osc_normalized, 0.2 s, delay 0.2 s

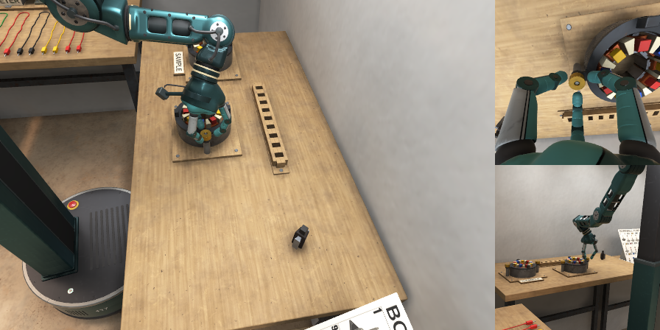R 482 -154 90, 0 0 -100, 71 70 0, 38, tips 0 -28 153, 24 14 152, -23 13 152. Base. Camera 387 -712 665, 22 58 -78, 95 -30 5

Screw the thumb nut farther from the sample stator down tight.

[-0.001, 0.001, 0.002, 0.009, 0.006, 0.666, 0.48, 0.000, 0.000, 0.000, 0.000, 0.000, 0.000, 0.000, 0.000, 0.000, 0.000, 0.000, 0.000]
